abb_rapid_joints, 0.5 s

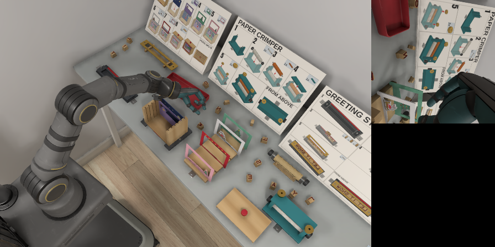R joints 4 37 3 90 -86 47 51, 597 -170 149, -12 -79 -60, 99 -16 2, 9, tips 12 24 105, 13 54 106, 5 37 62. Torso joints 542. Base. Camera 55 -513 1079, 42 32 -85, 61 -79 1
MoveAbsJ [3.8,37.5,2.9,89.6,-86.2,46.9,51.0], vmax, fine, tool0;
g_MoveTo 9.0;
Set_thumb [12.3,24.0,104.7];
Set_index [13.0,54.5,105.8];
Set_middle [5.4,36.8,62.2];
Set_torso [542.4];
Set_base [0.0,0.0,0.0];

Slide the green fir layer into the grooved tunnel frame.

MoveAbsJ [16.4,57.4,4.9,55.3,-73.5,42.4,20.2], vmax, fine, tool0;
g_MoveTo 8.6;
Set_thumb [12.5,24.0,104.7];
Set_index [12.1,54.3,105.8];
Set_middle [5.3,36.7,62.2];
Set_base [0.1,0.1,0.0];
